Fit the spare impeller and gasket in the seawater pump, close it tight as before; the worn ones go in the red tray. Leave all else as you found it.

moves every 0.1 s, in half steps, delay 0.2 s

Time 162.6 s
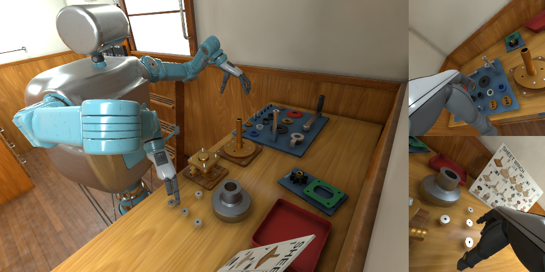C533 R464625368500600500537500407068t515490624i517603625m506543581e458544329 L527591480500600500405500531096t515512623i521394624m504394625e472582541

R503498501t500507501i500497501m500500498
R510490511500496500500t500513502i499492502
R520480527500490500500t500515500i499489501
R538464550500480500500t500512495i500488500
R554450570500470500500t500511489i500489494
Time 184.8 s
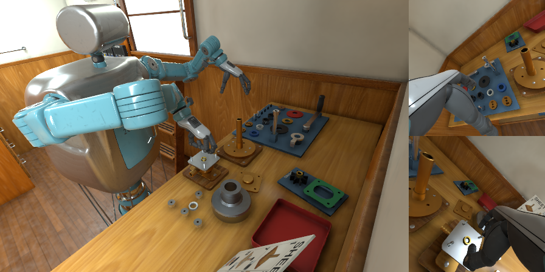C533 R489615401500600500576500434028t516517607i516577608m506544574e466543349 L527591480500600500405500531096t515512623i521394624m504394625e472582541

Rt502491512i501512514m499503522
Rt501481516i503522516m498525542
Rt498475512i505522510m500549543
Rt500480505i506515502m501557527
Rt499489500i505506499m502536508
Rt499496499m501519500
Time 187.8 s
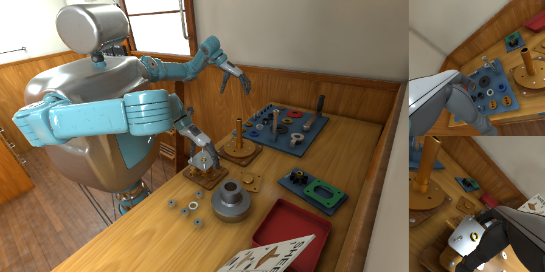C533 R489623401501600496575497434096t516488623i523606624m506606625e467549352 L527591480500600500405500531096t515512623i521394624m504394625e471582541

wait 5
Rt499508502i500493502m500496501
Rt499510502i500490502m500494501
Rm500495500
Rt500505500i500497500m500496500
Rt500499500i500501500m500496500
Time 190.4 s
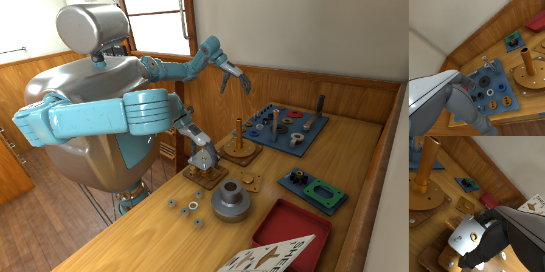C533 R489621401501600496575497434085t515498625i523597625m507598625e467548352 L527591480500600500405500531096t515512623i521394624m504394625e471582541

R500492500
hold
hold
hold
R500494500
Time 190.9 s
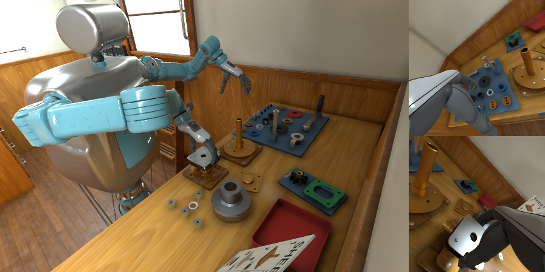C533 R489619401501600496576497435085t515498625i523597625m507598625e467547351 L527591480500600500405500531096t515512623i521394624m504394625e471582541

R500488500
R500480500
R502474499
R506470498
R513472495500496500500
R540478486500490500500
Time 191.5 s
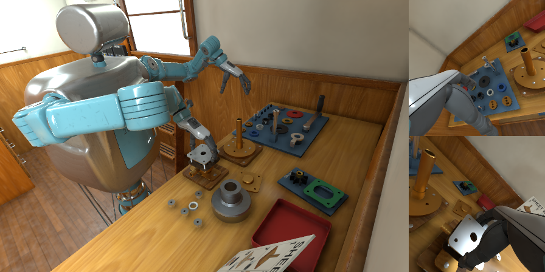C533 R490614401501600496575497435085t515498625i523597625m507598625e466544350 L527591480500600500405500531096t515512623i521394624m504394625e471582541

R568486477500484500500t499519501
R590494467501480502500
R601502463501478502500
R598520466500478500500
R587542470500478500500
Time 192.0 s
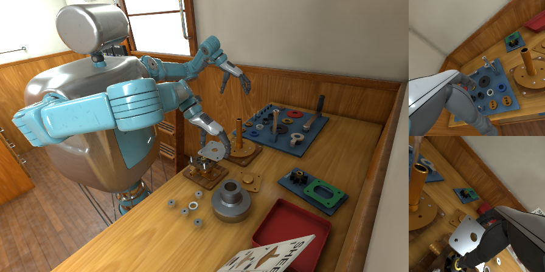C533 R505611395500600497583498444085t514498625i523597625m507598625e464542343 L527591480500600500405500531096t515512623i521394624m504394625e471582541

R571566473500482500500
R558582478499486498500
R538578487499490498500
R523560494
R510536499502498499500t502519501
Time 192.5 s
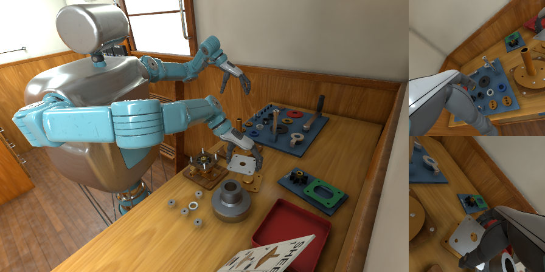C533 R525626388500600496591498459085t514498625i523597625m507598625e465554342 L527591480500600500405500531096t515512623i521394624m504394625e471582541

R503516501
hold
hold
hold
R498502501
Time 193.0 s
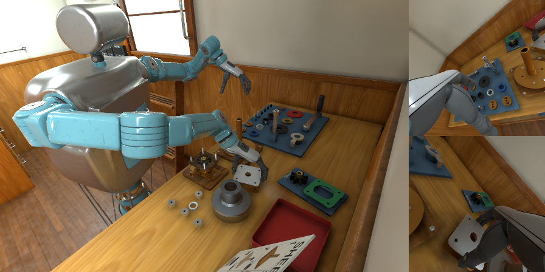C533 R527632388501600497592498460085t515498625i523597625m507598625e465557343 L527591480500600500405500531096t515512623i521394624m504394625e471582541

R499506503498500501500
R499508503
R500510500
R500512500
R500512500t500514501i500492501m500493500
Rt500505500i500497500m500498500
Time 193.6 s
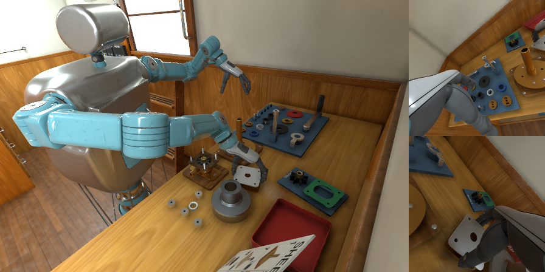C533 R527635388500600496592498460085t515498625i523597625m507598625e466558344 L527591480500600500405500531096t515512623i521394624m504394625e471582541

Rt500499500i500501500m500501500
Rt500499500i500502500
Rt500499500i500502500m500502500
Rt500499500i500502500m500503500
Rt500495500i500505500m500506500
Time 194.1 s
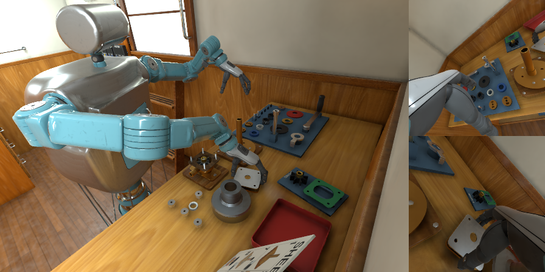C533 R527636388500600496592498460089t515495624i524599625m507599625e466559344 L527591480500600500405500531096t515512623i521394624m504394625e471582541

Rt500493499i500505500m500506500
Ri500504499
hold
Ri500501500
hold
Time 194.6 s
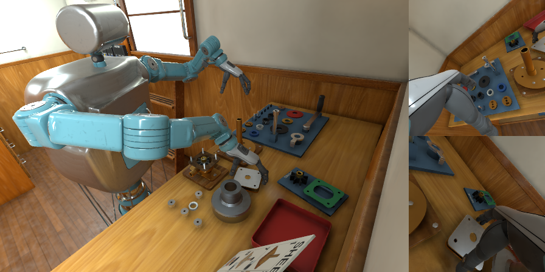C533 R527636388500600496592498460096t515488623i524606624m507606625e466559344 L527591480500600500405500531096t515512623i521394624m504394625e471582541

hold
hold
R500492500
R500480500
R500456500
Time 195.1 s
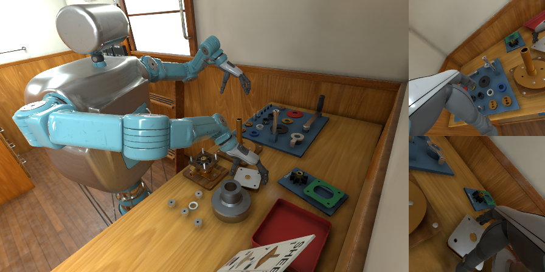C533 R527635388500600496592498460096t515488623i524605625m507606625e466559344 L527591480500600500405500531096t515512623i521394624m504394625e471582541

R496436501500502500500
R477418508500506500500
R455412518503510501500
R436426522503514501500
R422450527503518501500
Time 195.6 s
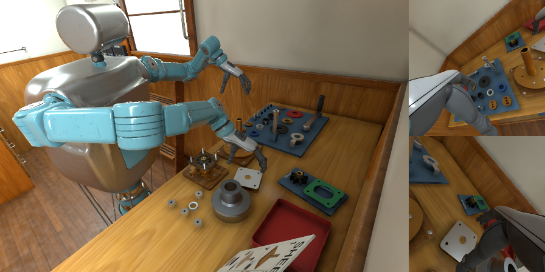C533 R524620389501600496590498457096t515488623i524605625m507606625e465551342 L527591480500600500405500531096t515512623i521394624m504394625e471582541

R409476531503522501500
R400494535503524501500
R400506535503522501500
R411510531503520501500
R436518522501514502500
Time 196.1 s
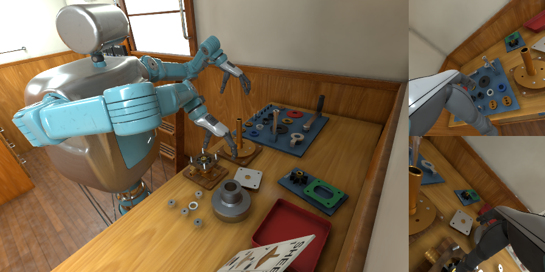C533 R501611397500600499581499442096t515488623i524605625m507606625e464543343 L527591480500600500405500531096t515512623i521394624m504394625e471582541

R463524515501508502500
R483520506501504502500
R494512502
hold
hold
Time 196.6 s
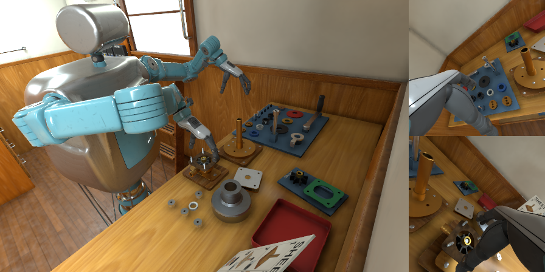C533 R489615401500600500576500435096t515488623i524605625m507606625e466545348 L527591480500600500405500531096t515512623i521394624m504394625e471582541

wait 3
R500506500
R500516500498502501500
R500528500496502501500
R501534502496500501500
R501530502
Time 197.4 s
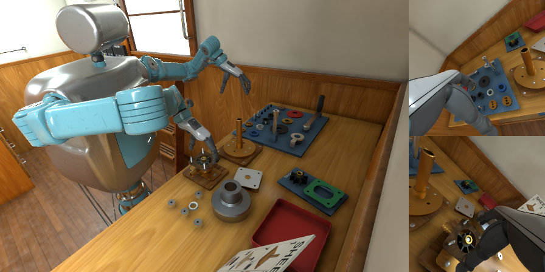C533 R489617401499600500575500434096t515488623i524605625m507606625e466546349 L527591480500600500405500531096t515512623i521394624m504394625e471582541

R500520500498500501500
hold
R500502500
hold
hold
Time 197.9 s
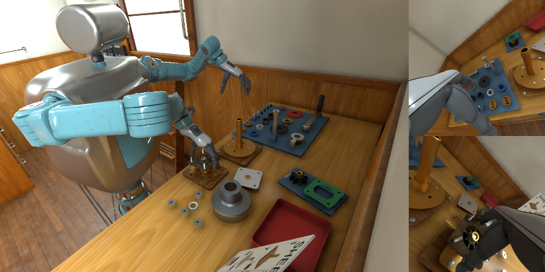C533 R489623401498600497575499434096t515488623i524605625m507606625e467550351 L527591480500600500405500531096t515512623i521394624m504394625e471582541

R500502500
R500504500t500502501i500497501m500497500
Rt500508501i500491501m500492500
Rt500512501i500488500m500488500
Rt500513501i500490500m500488500
Rt500506501i500503500m500494500
Rt500501501i500499501m499500500
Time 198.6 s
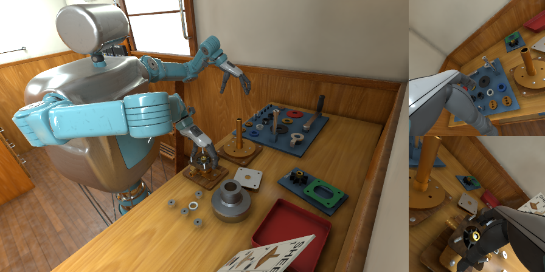C533 R489624401498600497575499434088t515494624i524597625m507598625e467550351 L527591480500600500405500531096t515512623i521394624m504394625e471582541

Rt500503501i500496501m500498500
Ri500496500
Rt500505501m500496500
hold
hold
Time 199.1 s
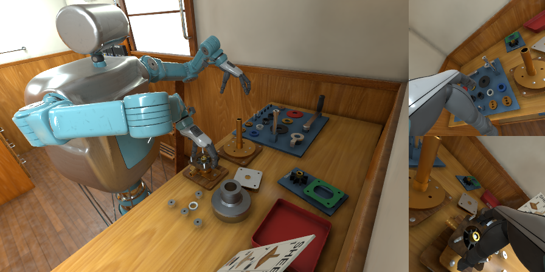C533 R489624401498600497575500434088t515495625i524597625m507598625e467550351 L527591480500600500405500531096t515512623i521394624m504394625e471582541

R500496500
R500490500
R500480500
R498474501
R498470501
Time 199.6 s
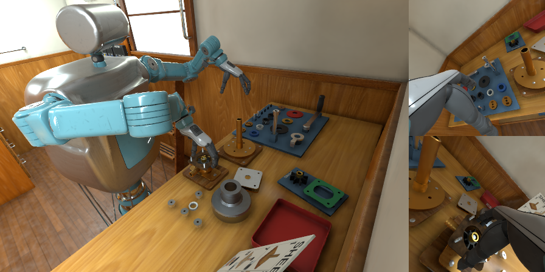C533 R489622401498600497575500434087t515495625i524598625m506598625e467550351 L527591480500600500405500531096t515512623i521394624m504394625e471582541

R500470500
R500470500
R501470497
R512472485
R524476466
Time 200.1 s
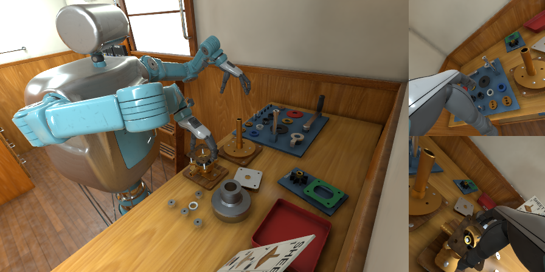C533 R489614401499600498575499434087t515495625i524597625m506597625e466545350 L527591480500600500405500531096t515512623i521394624m504394625e471582541

R541482441
R556488424
R563494413
R564498410500498500500
R564502410
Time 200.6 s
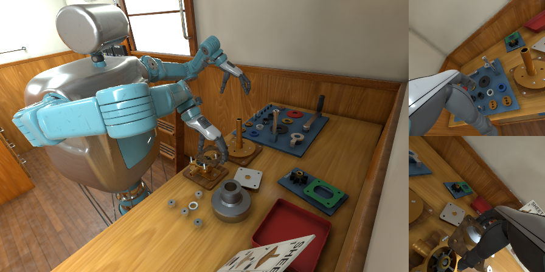C533 R499609387498600498575500434087t515495625i524597625m506597625e462542340 L527591480500600500405500531096t515512623i521394624m504394625e471582541

R564506410
R564510410
R564510410i500496501m500496501
R562510411
R562512411
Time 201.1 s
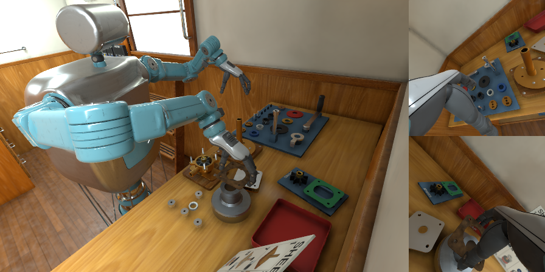C533 R518611361498600498576500435087t515495625i524597625m506597625e454544324 L527591480500600500405500531096t515512623i521394624m504394625e471582541

R561522413
R560532416
R557542421499498498500
R555550426
R546548438
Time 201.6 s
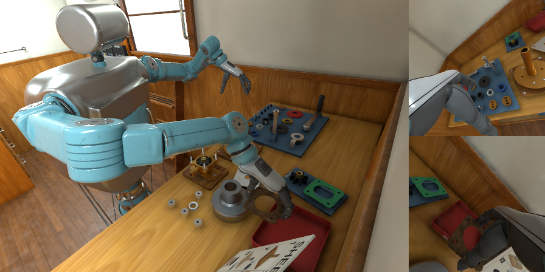C533 R534618338498600498576500435087t515494625i524596626m506596626e453551321 L527591480500600500405500531096t515512623i521394624m504394625e471582541

R534540452
R521526474
R509512490
hold
hold
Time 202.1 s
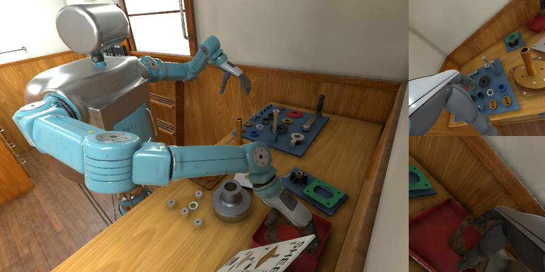C533 R542627326498600498576500436087t515494625i524596626m506596626e456558323 L527591480500600500405500531096t515512623i521394624m504394625e471582541

R501500502
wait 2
R500508500
R500516500502500499500
R498528501
R498536501504500499500
R498538501
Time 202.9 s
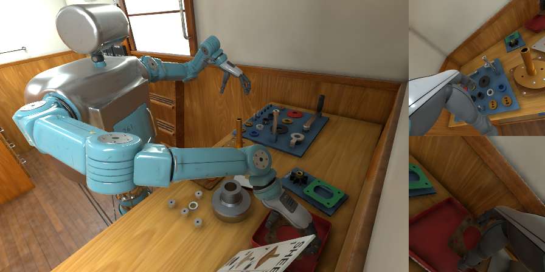C533 R542629327499600498576500436087t515494625i524596626m506596626e456559324 L527591480500600500405500531096t515512623i521394624m504394625e471582541

R500530500
R498520501502500499500
R500510500t500504501i499498500m500498500
R499504498t500501500i500499500m500499500
Rt500499500i500501500m500501500
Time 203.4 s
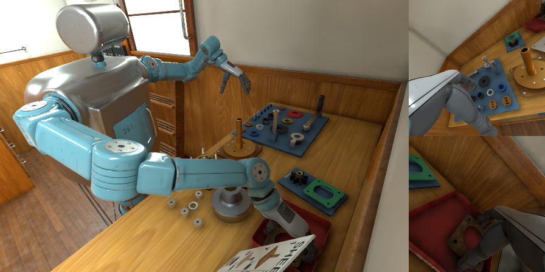C533 R542637327499600500576501436087t515494625i524596626m506596626e456564324 L527591480500600500405500531096t515512623i521394624m504394625e471582541

Ri500502500m500502500
Rt500499500i500502500m500502500
Rt500498499i500503500m500503500
Rm500503500
Rt500501500m500503500
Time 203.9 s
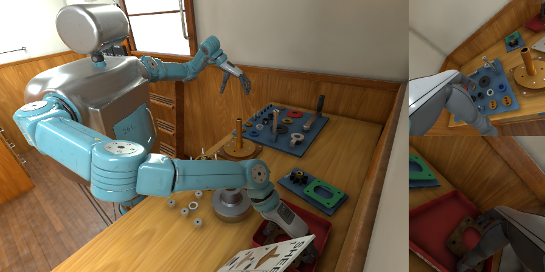C533 R542637327500600500576501436091t515493624i524598625m507598626e456564324 L527591480500600500405500531096t515512623i521394624m504394625e471582541

Rm500503500
hold
hold
Rt500499500
hold
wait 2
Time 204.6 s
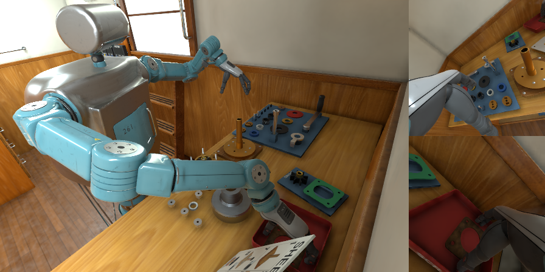C533 R542637327499600500576501436094t515492624i524601625m507602626e456564324 L527591480500600500405500531096t515512623i521394624m504394625e471582541

Rm500499500
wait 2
R500490500t501506500i500494500m500496500
R500478500t501511500i500489500m500490500
R500460500t500511500i500489500m500489500
R498448505500498500500t500510500i500489500m500489500
R479438531500494500500t500512500i500489500m500488500
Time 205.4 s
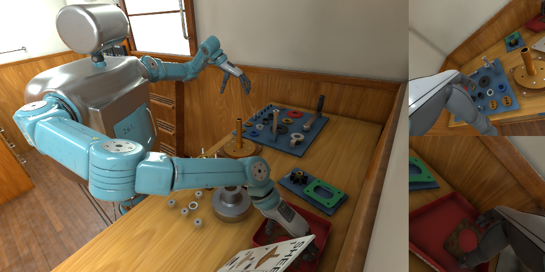C533 R542633327499600500577501436075t515502625i524590626m507593626e456562323 L527591480500600500405500531096t515512623i521394624m504394625e471582541

R459434559499488498500t500512500i500489500m500488500
R446436576499484498500t500510500i500489500m500488500e476444474
R441442582500484500500t500510500i500495500m500489500
R439454587498484501500t500508500i500494500m500494500
R436468590498482501500t500503500m500496500
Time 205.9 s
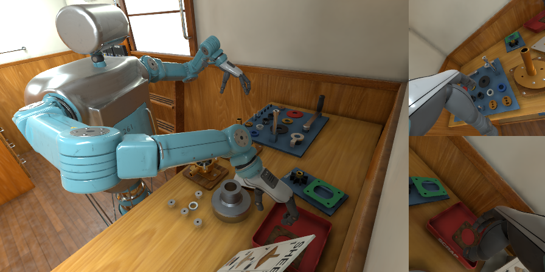C533 R533618339501600500582499443045t515516625i524575626m506577626e451552318 L527591480500600500405500531096t515512623i521394624m504394625e471582541

R433480595500480500500i500498500
R432488597500480500500t500504499i500497499m500496499
R432492597500480500500t500502500i500499500m500499500
R431492596500482500500
R431492596500482500500i500501500
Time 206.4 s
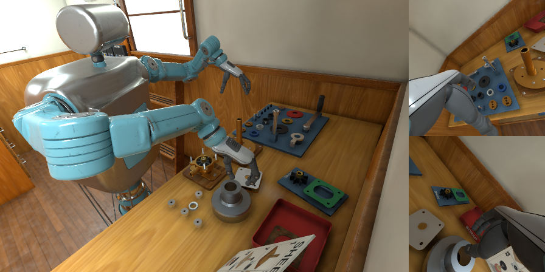C533 R514611367502600499591497460032t515523624i524570625m506570625e450544318 L527591480500600500405500531096t515512623i521394624m504394625e471582541

R432494597500480500500m500501500
R432498597500480500500
R435502592499482498500e532488557
R445506578500484500500
R456510562500488500500
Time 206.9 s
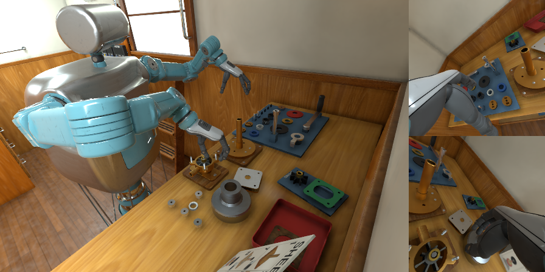C533 R496609392504600498597495476033t515523625i524571625m507571625e457541330 L527591480500600500405500531096t515512623i521394624m504394625e471581541

R474510536500492500500
R491504516
R497500503
hold
hold
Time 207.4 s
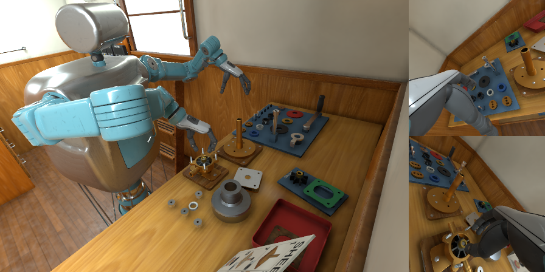C533 R490611401505600498598495482033t515523625i524571625m507571625e461541337 L527591480500600500405500531096t515512623i521394624m504394625e471581541

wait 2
R500506500
R500514500
R500526500
R500534500
R499536503
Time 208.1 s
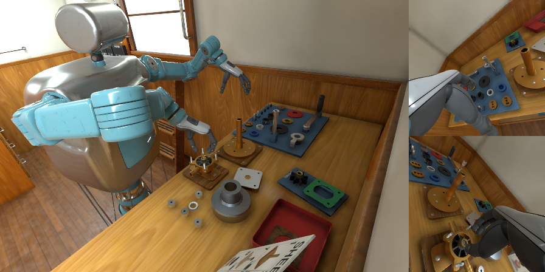C533 R490613401505600499598495482033t515523625i524571625m507571625e462543337 L527591480500600500405500531096t515512623i521394624m504394625e471581541

R499536503
R500528500
R500518500t500504500i500498500m500497500
R498510501t500506500i500496500m500495500
Rt500506500i500496500m500495500
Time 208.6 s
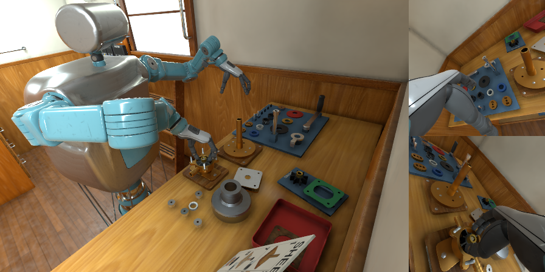C533 R489621401505600498598495482033t515523625i524571625m507571625e463548338 L527591480500600500405500531096t515512623i521394624m504394625e471581541

R500500500t500505500i500496500m500495500
Rt500505500i500496500m500495500
Rt499505500i500496500m500495500
Rt499505500i500496500m500495500
Ri500496500m500497500
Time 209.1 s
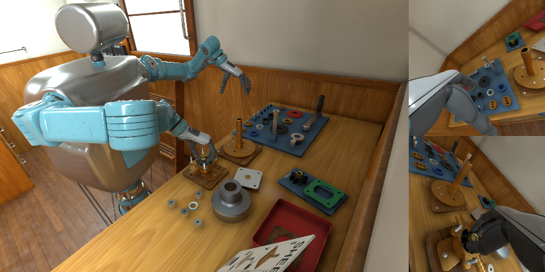C533 R489622401505600499598495482018t516531625i524565625m506563625e463548338 L527591480500600500405500531096t515512623i521394624m504394625e471581541

Rt499501499i500495500m500500499
Ri500495500m500500499
Ri500495500
Rt500502500i500499500
Rt501509498i499498499m500497499
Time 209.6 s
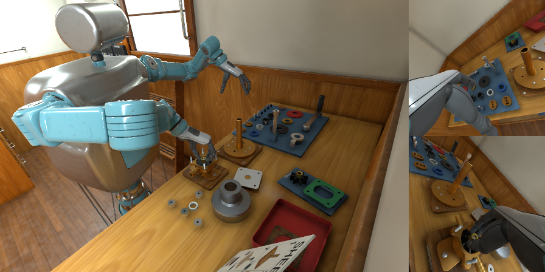C533 R489622401505600499598495482014t515532625i524559625m507563625e463548338 L527591480500600500405500531096t515512623i521394624m504394625e471581541

Rt501514496i499496498m499494498
Rt501517494i498493497m499492497
hold
Ri499492497m500492497
Rt501515495
hold
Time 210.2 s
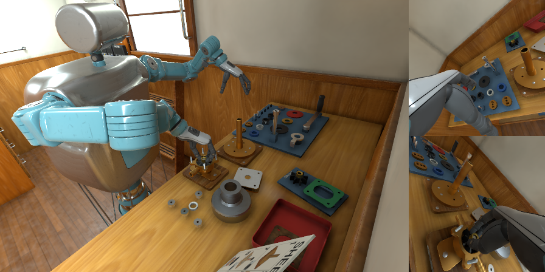C533 R489622402505600499598495482011t516534624i524559625m506562625e463548338 L527591480500600500405500531096t515512623i521394624m504394625e471581541

Rt500511497i498494498m500494498
R500494500t500510497
R500486500
R500474500
R499464498
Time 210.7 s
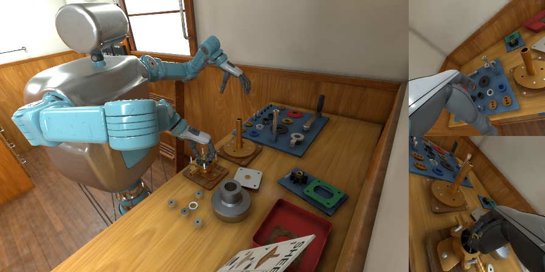C533 R489621402505600499598495482011t516534624i523558625m506562625e463548338 L527591480500600500405500531096t515512623i521394624m504394625e471581541

R499458498t500512496
R502456499t501514496i499494498m499493497
R504458499t501515495i499493498m499492497
R508460493
R526466476
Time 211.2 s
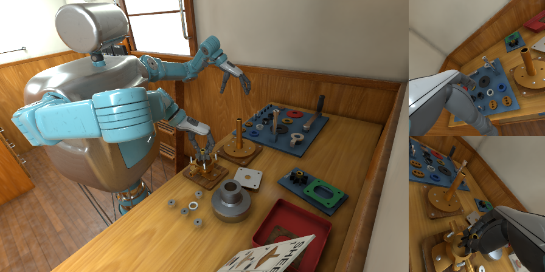C533 R490611401505600499598495482011t515534624i523558625m506562625e461542337 L527591480500600500405500531096t515512623i521394624m504394625e471581541

R547474458t501515495
R566486441
R581494428
R587502421
R587506421
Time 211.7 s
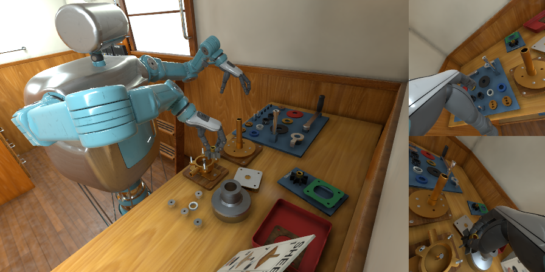C533 R503604389504600499598496482011t515534624i524558625m506562625e455539326 L527591480500600500405500531096t515512623i521394624m504394625e471581541

R587512421
R587518421
R585522422
R584526424
R585532426
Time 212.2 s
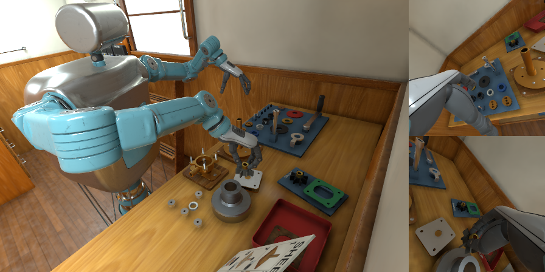C533 R527608368504600499598496482011t515534624i524558625m506562625e451545320 L527591480500600500405500531096t515512623i521394624m504394625e471581541

R585538426
R581542428
R576544433
R564542446
R548536460
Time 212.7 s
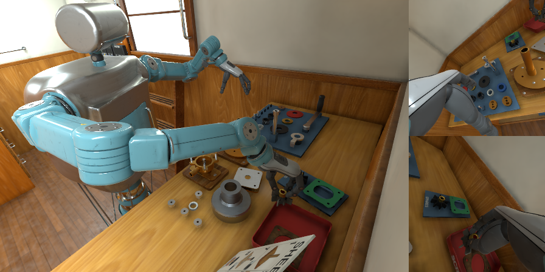C533 R548618348504600499598496482011t515534624i524558625m506562625e456555325 L527591480500600500405500531096t515512623i521394624m504394625e471581541

R527524480
R511512496
Rt500512496i499494498
Rt500510497i499495498m500494497
hold
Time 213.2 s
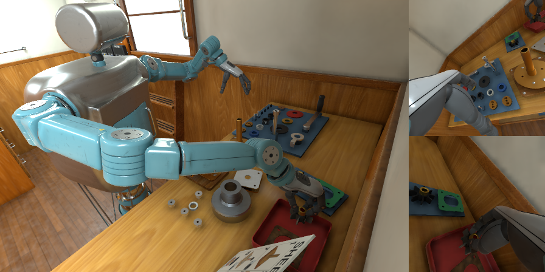C533 R555623342505600499598495482011t515534624i524558625m506562625e460561330 L527591480500600500405500531096t515512623i521394624m504394625e471581541

hold
R502510499
R502522499
R502534499
R503536497
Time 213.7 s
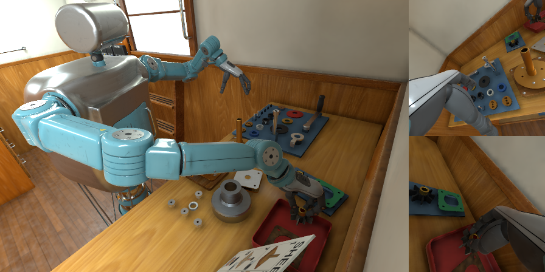C533 R555626342504600499598495482011t515534624i524557625m506562625e460562331 L527591480500600500405500531096t515512623i521394624m504394625e471581541

R501530497
R502516499t500508498i499496499m500496499
R500506500t500503499i500499499m500498499
R500502500t500499500i500501500m500501500
Rt500499500i500501500m500501500
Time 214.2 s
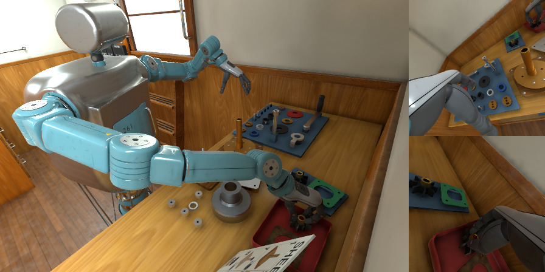C533 R556632342505600499598495482012t515533624i524558625m506562625e461566333 L527591480500600500405500531096t515512623i521394624m504394625e471581541

Rt500498500i500502500m500502500
Rt500498500i500503500m500503500
Rt500494500i500507500m500506500
Rt500492500i500510500m500508500
Ri500509500
Rm500502500
